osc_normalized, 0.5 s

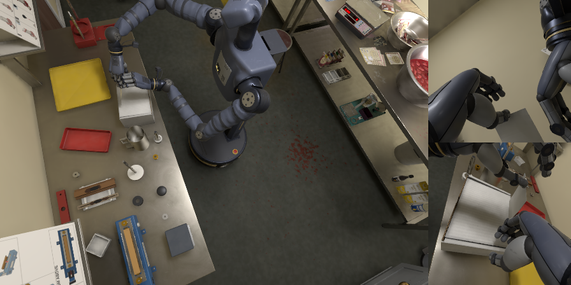R 566 -239 1019, -8 -2 -100, 44 89 -5, 28, tips 15 25 124, 21 68 126, 4 69 125, -13 69 121, -27 70 109. L 588 -138 1124, 95 -14 -26, -26 4 -97, 25, tips 14 -25 125, 21 -65 125, 4 -65 125, -13 -65 121, -28 -68 109. Base. Camera 493 570 2062, -22 -27 -94, -92 36 11

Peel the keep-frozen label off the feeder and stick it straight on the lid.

[0.000, 0.000, 0.000, 0.000, 0.000, 0.000, 0.40, 0.000, 0.000, 0.000, 0.000, 0.000, 0.000, 0.000, 0.000, 0.000, 0.000, 0.000, 0.000, 0.000, 0.000, 0.000, 0.023, -0.006, -0.001, 0.000, 0.000, 0.000, 0.47, 0.000, 0.000, 0.000, 0.000, 0.000, 0.000, 0.000, 0.000, 0.000, 0.000, 0.000, 0.000, 0.000, 0.000, 0.000, 0.000, 0.000, 0.000]
